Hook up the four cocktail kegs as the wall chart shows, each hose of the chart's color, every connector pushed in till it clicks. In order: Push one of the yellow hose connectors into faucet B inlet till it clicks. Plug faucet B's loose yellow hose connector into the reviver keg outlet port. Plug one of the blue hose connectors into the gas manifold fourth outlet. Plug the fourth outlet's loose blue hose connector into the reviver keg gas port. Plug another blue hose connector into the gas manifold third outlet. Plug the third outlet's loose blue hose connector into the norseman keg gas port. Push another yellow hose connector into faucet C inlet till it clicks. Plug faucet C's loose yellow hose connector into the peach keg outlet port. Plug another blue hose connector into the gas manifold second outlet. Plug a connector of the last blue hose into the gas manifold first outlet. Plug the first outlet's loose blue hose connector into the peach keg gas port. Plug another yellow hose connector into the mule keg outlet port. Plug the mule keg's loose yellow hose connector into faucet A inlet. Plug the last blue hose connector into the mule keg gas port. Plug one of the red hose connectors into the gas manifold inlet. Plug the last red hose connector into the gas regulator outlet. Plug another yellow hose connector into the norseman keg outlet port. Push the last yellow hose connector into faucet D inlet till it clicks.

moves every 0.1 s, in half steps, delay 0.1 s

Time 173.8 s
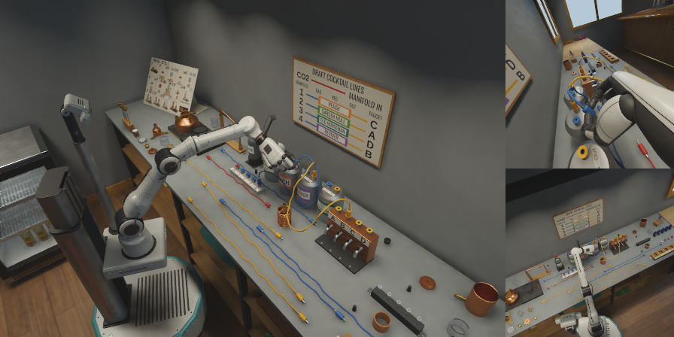C538 R535752573574567510512500401002t526550654i526582656m509564588r486562579l469560571e389724553

Rt502509496i501490495m500500499r500500499
R500498498m500500501l501500501
hold
hold
R498498498i502491495m500499501r500500501l501499501
R496498500 B500499500
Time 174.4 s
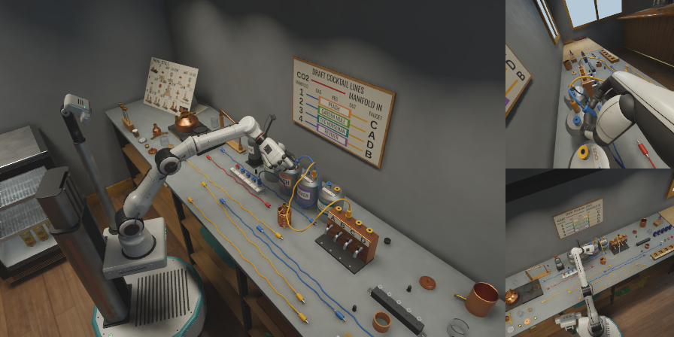C538 R536752573574567510512500401003t526549655i526582656m509565587r486562578l468560571e389724553

R494498503 B501498500
R492498505 B502496500
R493498509 B503495500
R489498511 B503493500
R487498513 B503492500
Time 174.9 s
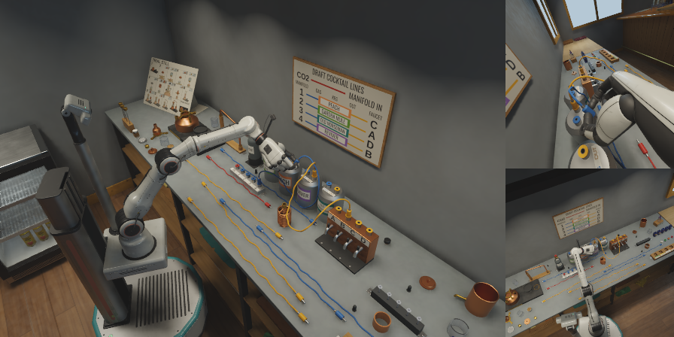C538 R536752573574567509512500401003t526549655i526582656m509564588r486562579l469559572e389724552

R485496514 B504490500
R485498514 B505490500
R484498518 B506488500
R482498520 B506488500
R480496522 B506487500
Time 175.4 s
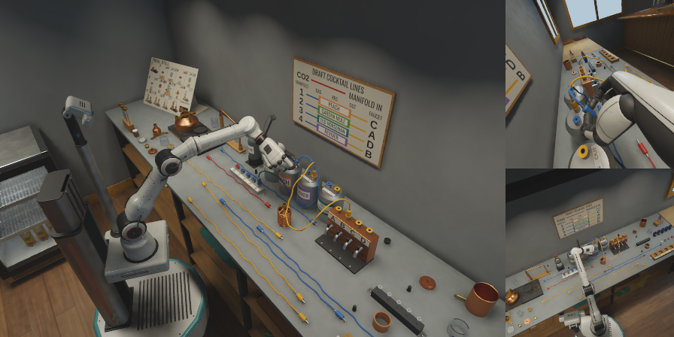C538 R535752573574567509512500401003t526549655i526582656m509564588r486562579l469559572e391723548

R480498522 B506486500
R479500525t500510495m500500501 B506485500
R478500523 B507485500
R479498525 B507485500
R481496524 B507485501
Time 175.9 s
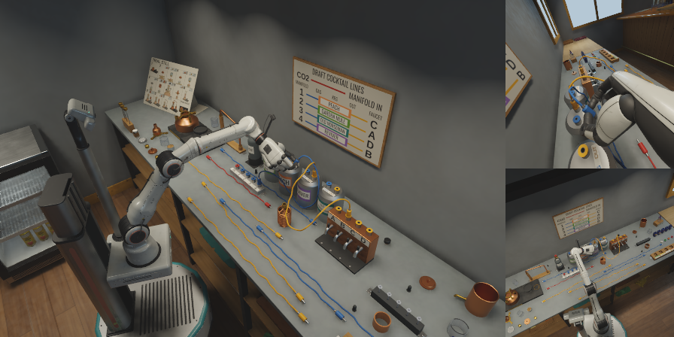C538 R535752573574567509512500401003t526549654i526582656m509564589r486562579l469559572e394722543

R478498523 B506486501
R478496523 B506486500
R480498522 B506486500
R482498520 B506487500
R482498520 B506488500
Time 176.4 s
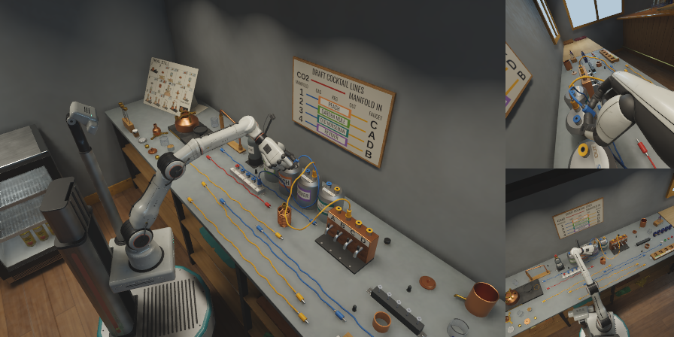C538 R535752574574567510513500401003t526549654i526582656m509564589r486562579l469559572e397721539

R484498518 B506489500
R486498516 B505490500
R487498511 B504491500
R487498511 B503492500
R491498509 B503493500
